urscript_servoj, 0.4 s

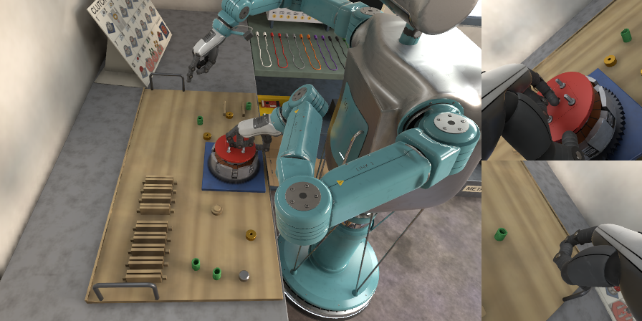R joints 95 65 -83 110 76 -58 23, 537 -270 969, 0 1 -100, 90 43 0, 0, tips 33 78 95, 29 110 122, 5 40 64. L joints 87 27 -88 135 37 -100 102, 416 42 936, 8 -11 -99, -100 3 -8, 27, tips 16 -19 107, 16 -76 108, 6 -45 64. Torso joints 262. Base. Camera 508 676 1552, -8 -69 -72, -100 4 8
servoj([1.6522, 1.1424, -1.4535, 1.9191, 1.3204, -1.0105, 0.3977]) # right
rq_move(255) # right
set_thumb([0.033, 0.078, 0.095]) # right
set_index([0.029, 0.110, 0.122]) # right
set_middle([0.005, 0.040, 0.064]) # right
servoj([1.5113, 0.4781, -1.5321, 2.3640, 0.6454, -1.7422, 1.7744]) # left
rq_move(184) # left
set_thumb([0.016, -0.019, 0.107]) # left
set_index([0.016, -0.076, 0.108]) # left
set_middle([0.006, -0.045, 0.064]) # left
set_torso([0.262])
set_base([0.000, 0.000, 0.0000])

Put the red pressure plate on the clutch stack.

set_thumb([0.033, 0.079, 0.095]) # right
set_index([0.029, 0.109, 0.122]) # right
servoj([1.5111, 0.4785, -1.5324, 2.3652, 0.6438, -1.7422, 1.7752]) # left
rq_move(174) # left
set_thumb([0.016, -0.017, 0.108]) # left
set_index([0.015, -0.079, 0.108]) # left
set_middle([0.006, -0.045, 0.065]) # left
set_base([0.000, 0.000, -0.0001])
